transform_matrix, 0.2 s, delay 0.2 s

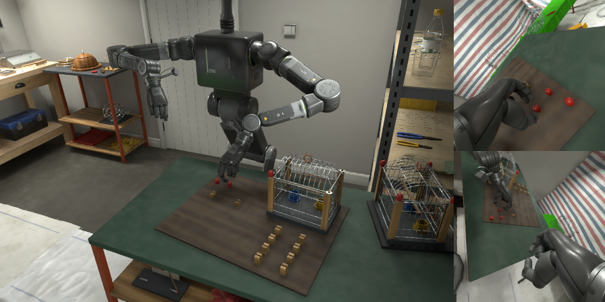R 399 -69 224, 0 0 -100, 61 79 0, 4, tips 17 33 106, 18 61 108, 6 43 74, -10 40 66, -22 39 59. L 413 247 49, 3 0 -100, -96 28 -3, 28, tips 15 -26 124, 24 -68 125, 7 -69 125, -10 -40 66, -22 -39 60. Base. Camera 1352 854 757, -74 -48 -47, -53 85 -4
right matrix: -0.789 0.615 0.002 0.399 0.615 0.789 0.004 -0.069 0.001 0.004 -1.000 0.224; gripper: 0.004; thumb: 0.017 0.033 0.106; index: 0.018 0.061 0.108; middle: 0.006 0.043 0.074; ring: -0.010 0.040 0.066; little: -0.022 0.039 0.059
left matrix: -0.276 -0.961 0.027 0.413 -0.961 0.276 -0.002 0.247 -0.006 -0.026 -1.000 0.049; gripper: 0.028; thumb: 0.015 -0.026 0.124; index: 0.024 -0.068 0.125; middle: 0.007 -0.069 0.125; ring: -0.010 -0.040 0.066; little: -0.022 -0.039 0.060
base: 0.000 0.000 0.000

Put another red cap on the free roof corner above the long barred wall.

right matrix: -0.789 0.615 0.002 0.398 0.615 0.789 0.004 -0.069 0.000 0.004 -1.000 0.224; thumb: 0.018 0.033 0.106; little: -0.022 0.039 0.060
left matrix: -0.274 -0.961 0.027 0.413 -0.962 0.274 -0.002 0.248 -0.005 -0.027 -1.000 0.043; middle: 0.007 -0.069 0.126; little: -0.021 -0.039 0.059
